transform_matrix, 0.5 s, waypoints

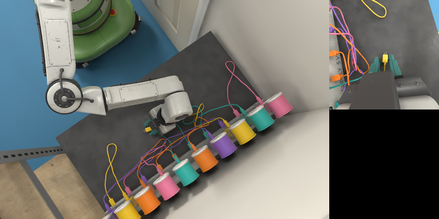R 819 -68 40, -3 -51 -86, -100 7 0, 30. Base. Camera 877 -49 1124, -8 6 -100, 58 81 0
matrix: -0.057 -0.998 -0.032 0.819 -0.855 0.065 -0.514 -0.068 0.515 -0.002 -0.857 0.040; gripper: 0.030
base: 0.000 0.000 0.000

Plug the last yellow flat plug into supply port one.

matrix: -0.074 -0.997 -0.037 0.819 -0.890 0.083 -0.449 -0.073 0.450 -0.001 -0.893 0.024
